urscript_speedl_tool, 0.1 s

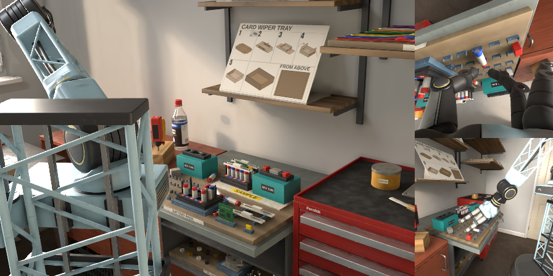R -226 690 1698, 41 82 39, -49 -16 86, 20, tips 0 -24 174, 30 119 162, 0 19 176, -30 121 160. Base. Camera 1633, -1 31 95, 100 4 0

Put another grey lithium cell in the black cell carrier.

speedl(in_tool([0.024, -0.009, 0.029, -0.27, -0.31, -0.78]), a=5)
rq_move(215)
set_thumb([0.000, -0.053, 0.017])
set_index([0.000, 0.000, 0.000])
set_middle([0.000, 0.087, 0.028])
set_ring([0.000, 0.037, -0.029])
set_base([0.000, 0.000, 0.00])
